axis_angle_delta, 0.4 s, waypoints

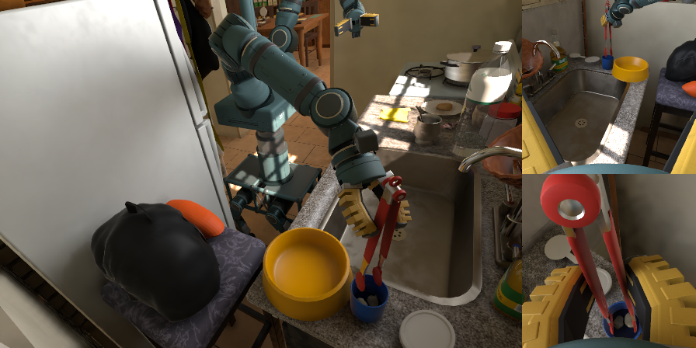R 673 -705 1085, 58 -59 -57, -71 -70 0, 25. L 415 55 1209, 32 -95 -8, -94 -31 -14, 87. Camera 705 -1010 1405, -49 64 -59, 85 51 -15

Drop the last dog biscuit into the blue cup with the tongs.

right position: -0.2 1.1 0.4; rotation: 0.91 0.27 -0.30 0.8; gripper: 1.5
left position: 0.0 0.0 0.0; gripper: 8.7
